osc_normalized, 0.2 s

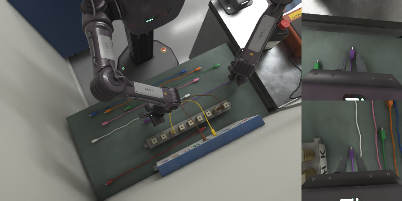R 464 -211 34, 0 -38 -93, -100 1 0, 26. L 469 310 36, 0 31 -95, 100 0 -1, 26. Base. Camera 602 -259 1143, -19 9 -98, 44 90 0

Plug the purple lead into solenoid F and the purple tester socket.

[0.001, -0.033, -0.085, 0.000, 0.000, 0.000, 0.53, 0.000, 0.030, -0.094, 0.000, 0.000, 0.000, 0.53, 0.000, 0.000, 0.000]
